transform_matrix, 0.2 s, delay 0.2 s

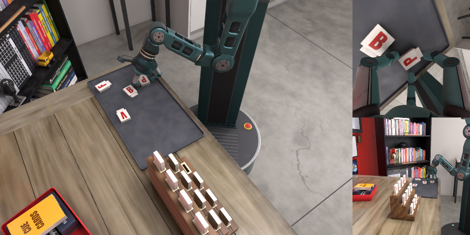R 107 -351 777, -30 -20 -93, -87 45 19, 62, tips 0 -40 153, 34 20 153, -34 20 153. Base. Camera 920 -97 1587, -60 -9 -79, -13 99 -1
matrix: -0.382 -0.873 -0.302 0.107 -0.871 0.450 -0.198 -0.351 0.309 0.188 -0.932 0.777; gripper: 0.062; thumb: 0.000 -0.040 0.153; index: 0.034 0.020 0.153; middle: -0.034 0.020 0.153
base: 0.000 0.000 0.000

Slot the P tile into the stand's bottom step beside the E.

matrix: -0.379 -0.876 -0.298 0.107 -0.872 0.446 -0.202 -0.351 0.310 0.183 -0.933 0.763
